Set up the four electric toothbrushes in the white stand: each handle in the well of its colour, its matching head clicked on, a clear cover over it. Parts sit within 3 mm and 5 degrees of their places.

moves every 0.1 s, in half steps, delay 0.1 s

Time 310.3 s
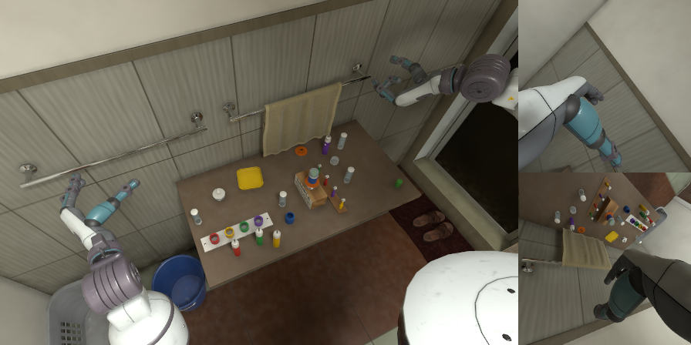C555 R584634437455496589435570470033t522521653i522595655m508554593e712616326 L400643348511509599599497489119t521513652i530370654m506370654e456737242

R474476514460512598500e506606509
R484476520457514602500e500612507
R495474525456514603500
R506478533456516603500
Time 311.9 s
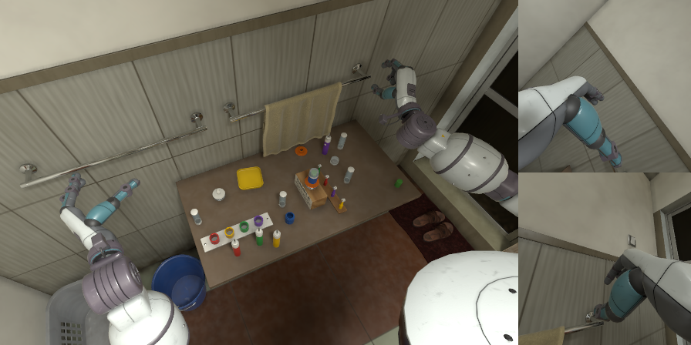C555 R595664464469545584543428554033t522521653i522595655m508554593e690688336 L400643348511509599599497489119t521513652i530370654m506370654e456737242

R485606494460524548500e451552515
R479600488462524542500e451546515
R474592482464522536500e454540514
R471584478466520532500e458534512
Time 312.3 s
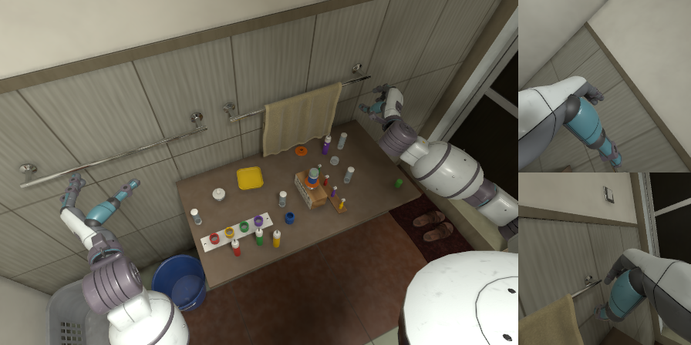C555 R591686462465556575570463561033t522521653i522595655m508554593e681698338 L400643348511509599599497489119t521513652i530370654m506370654e456737242

R472576474469518527500e462530510
R474564475473514522500e466526508
R475554476476512517500e468522507
R479544478479510513500e473516508
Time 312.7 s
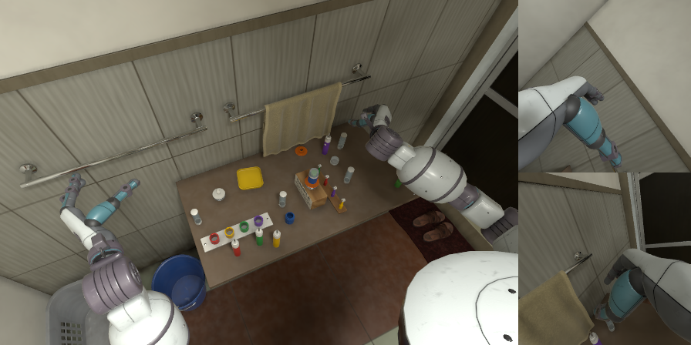C555 R585700456461564567581489558033t522521653i522595655m508554593e674704339 L400643348511509599599497489119t521513652i530370654m506370654e456737242

R480538479482508509500e478514507
R486528485487508508500e484510506
R490518490491504506500
R493508495496502502500
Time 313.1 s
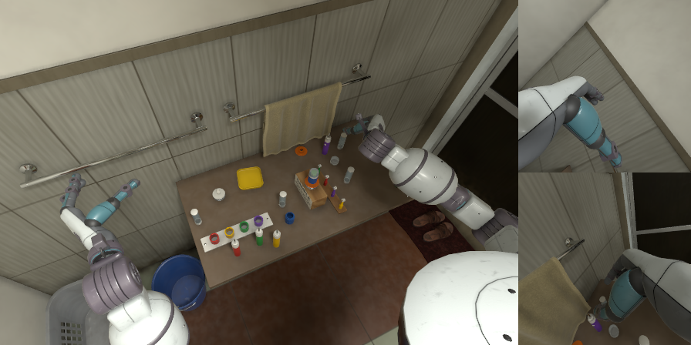C555 R581707453460568562584500554033t522521653i522595655m508554593e670706340 L400643348511509599599497489119t521513652i530370654m506370654e456737242

hold
hold
hold
hold
R501506503t500503500i500497500
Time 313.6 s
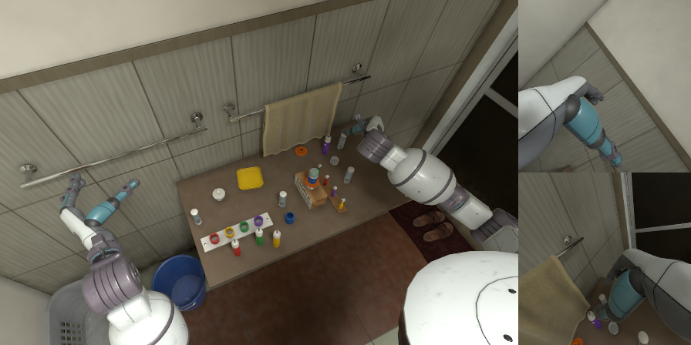C555 R581707453461568562584500554033t522521653i522595655m508554593e670706340 L400643348511509599599497489119t521513652i530370654m506370654e456737242

R497516505t500504500
R494534508t501517498i502484498m500500497
R491548513t499502500i500498500m500501500e491512496
R486568517t500507499i501493499m500501500e486518493
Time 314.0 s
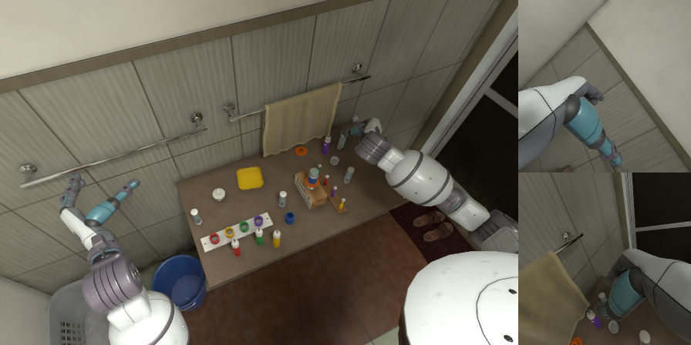C555 R580714455461568562584500554018t522531653i523585654m509554591e668708340 L400643348511509599599497489119t521513652i530370654m506370654e456737242

R484582520500498500500t499495501i499505501m500500502e480524491
R481588524e473528489
R482586526e470526494
R482570526t500498500
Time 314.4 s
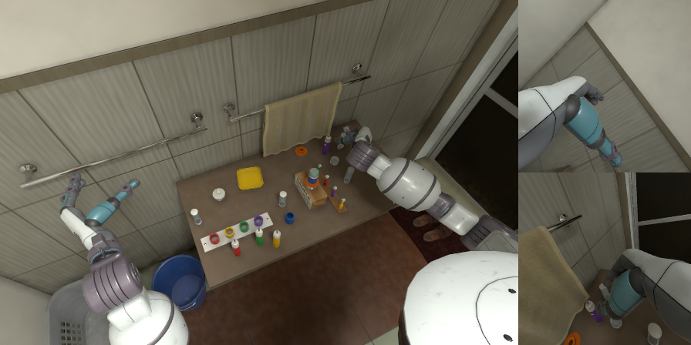C555 R576731460460568561584500555024t521527653i522589655m509554593e663713338 L400643348511509599599497489119t521513652i530370654m506370654e456737242

R483554525i500501500
R486532520
R491520513
hold
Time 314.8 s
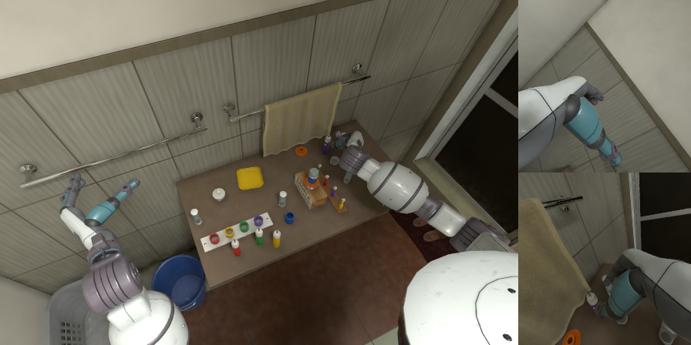C555 R573739464460568561584500555025t521526653i522590655m509554593e657717338 L400643348511509599599497489119t521513652i530370654m506370654e456737242

hold
hold
hold
R494510508
R488518518
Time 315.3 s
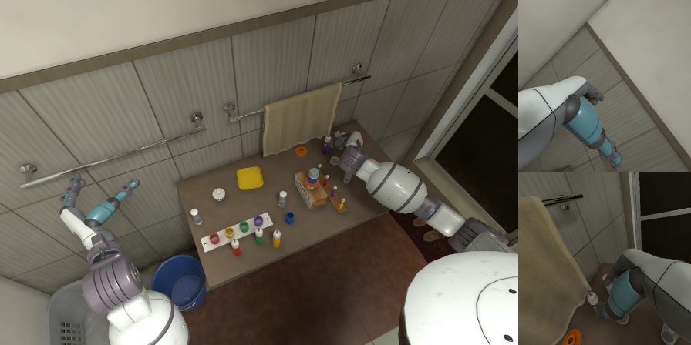C555 R573740465460568561584500555025t521526653i522590655m509554593e657717339 L400643348511509599599497489119t521513652i530370654m506370654e456737242

R482528526
R480532530e471504514
R482532526
R485522521t500502500i500498500
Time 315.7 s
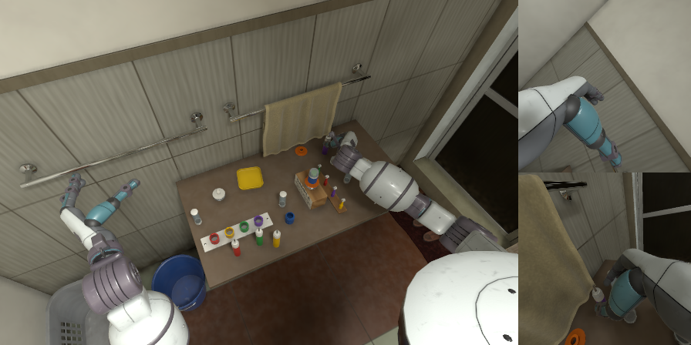C555 R568746471460568561584500555025t521526653i522590655m509554593e650718341 L400643348511509599599497489119t521513652i530370654m506370654e456737242

R491516513t500505500i500495500
R494510508t500505500i500495500
Rt500505500i501494500
Rt500504500i501494500
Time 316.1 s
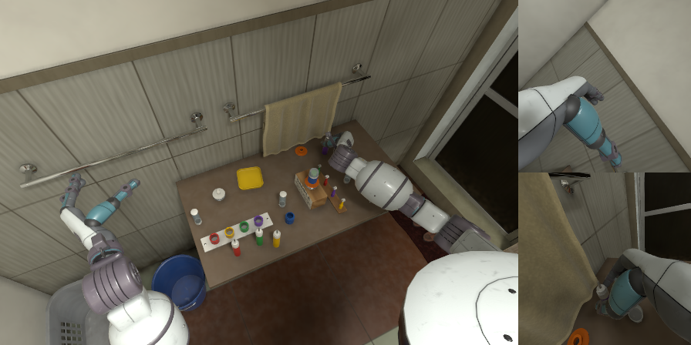C555 R567748473460568561584500555018t521531653i523585655m509554593e648719342 L400643348511509599599497489119t521513652i530370654m506370654e456737242

Rt500504500i501495500
Rt500504500i500495500
Rt500504500i500495500
Rt500504500i501495500
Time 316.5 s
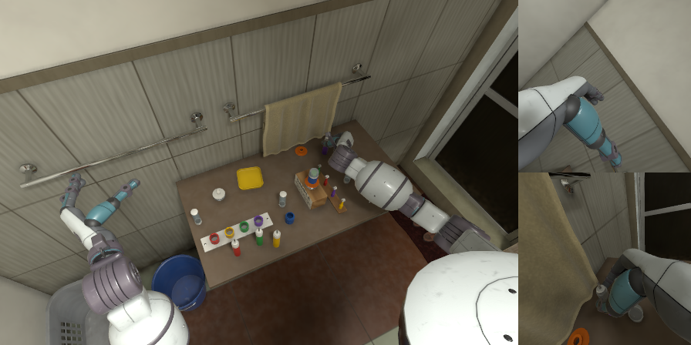C555 R567748473460568561584500555011t522535654i523579655m509554593e648719342 L400643348511509599599497489119t521513652i530370654m506370654e456737242

Rt500502499i500497499
Rt500507498i501493498m500500498
R500498500t501512496i502488496m500499496
R500492500t501514496i502487496
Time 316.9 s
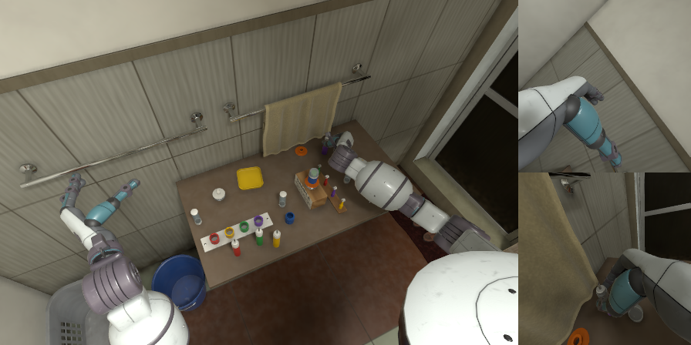C555 R567748473460568561584500555009t521536653i524578655m509554591e648719342 L400643348511509599599497489119t521513652i530370654m506370654e456737242

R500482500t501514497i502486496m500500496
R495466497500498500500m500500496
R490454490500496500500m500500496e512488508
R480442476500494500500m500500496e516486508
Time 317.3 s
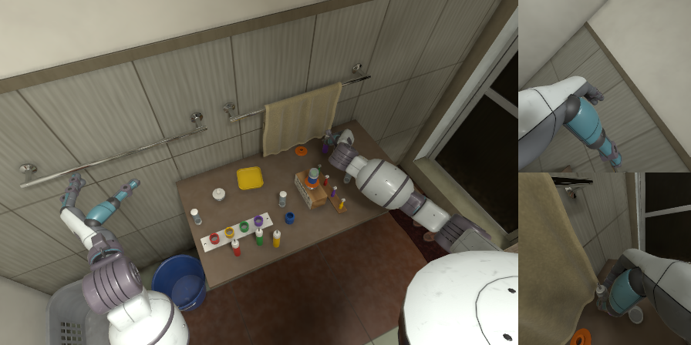C555 R566742472459568561583500556008t521537653i523577655m509554586e649717343 L400643348511509599599497489119t521513652i530370654m506370654e456737242

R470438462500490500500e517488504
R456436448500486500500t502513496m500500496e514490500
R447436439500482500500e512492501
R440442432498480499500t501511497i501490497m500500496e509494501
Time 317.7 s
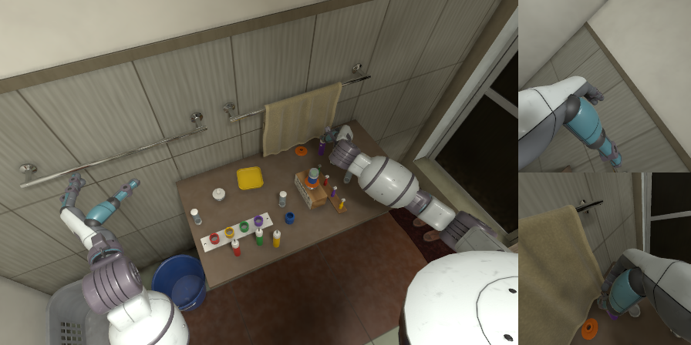C555 R557728461454568557577499563000t523547650i525566652m509554582e652715343 L400643348511509599599497489119t521513652i530370654m506370654e456737242

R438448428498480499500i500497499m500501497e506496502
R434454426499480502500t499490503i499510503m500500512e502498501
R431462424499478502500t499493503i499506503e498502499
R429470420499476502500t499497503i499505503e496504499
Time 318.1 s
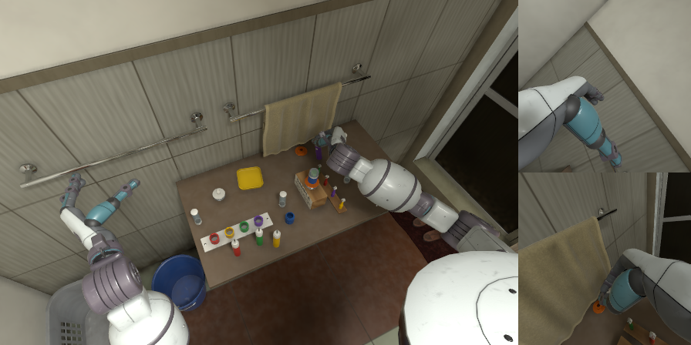C555 R542718443445568549566499575001t522542653i524572654m509553591e652715344 L400643348511509599599497489119t521513652i530370654m506370654e456737242

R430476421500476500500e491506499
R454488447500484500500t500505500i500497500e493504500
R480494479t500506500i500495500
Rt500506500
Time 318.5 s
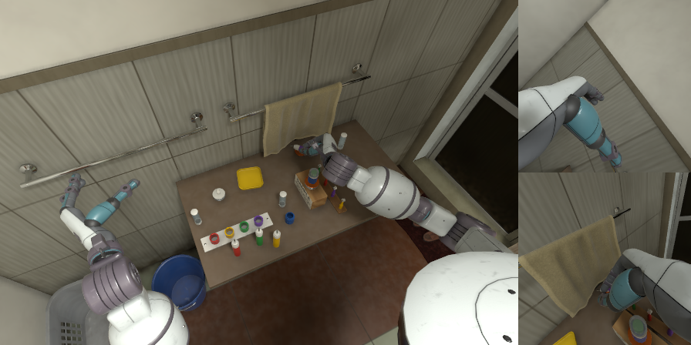C555 R534715433441568544559499581000t521546653i524570655m509554593e651716343 L400643348511509599599497489119t521513652i530370654m506370654e456737242

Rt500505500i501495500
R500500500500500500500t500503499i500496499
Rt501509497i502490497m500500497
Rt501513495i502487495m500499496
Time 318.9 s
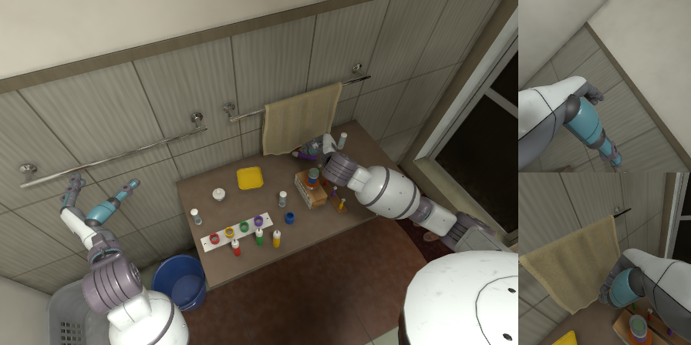C555 R534715434441568544559499581000t521550653i525566655m509554592e651716343 L400643348511509599599497489119t521513652i530370654m506370654e456737242

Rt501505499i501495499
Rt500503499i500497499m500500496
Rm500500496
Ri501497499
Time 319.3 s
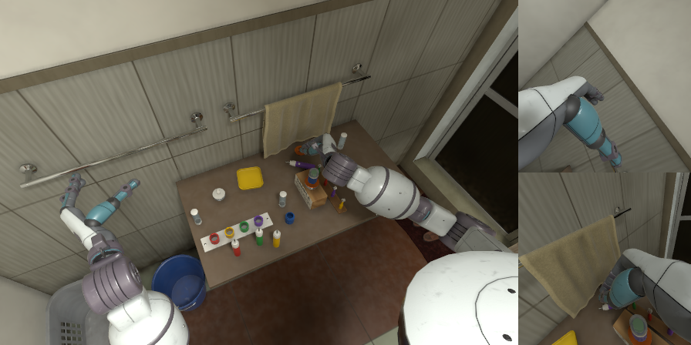C555 R534715434441568544559499581000t521550653i525566655m509554587e651716343 L400643348511509599599497489119t521513652i530370654m506370654e456737242

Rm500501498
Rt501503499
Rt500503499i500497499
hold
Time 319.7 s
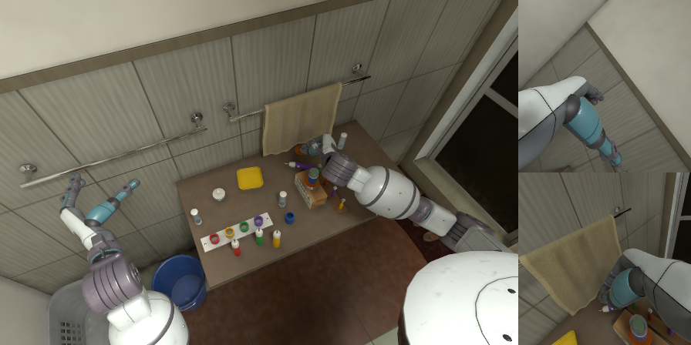C555 R534715434441568544559499581000t521550653i525566655m509554585e651716343 L400643348511509599599497489119t521513652i530370654m506370654e456737242

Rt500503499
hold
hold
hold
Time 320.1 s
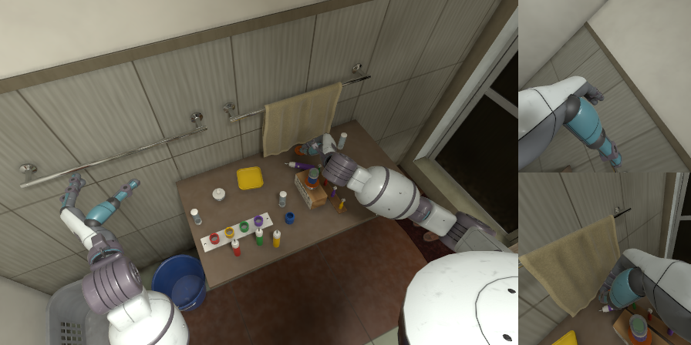C555 R534715434441568544559499581000t521550653i525566655m509554585e651716343 L400643348511509599599497489119t521513652i530370654m506370654e456737242

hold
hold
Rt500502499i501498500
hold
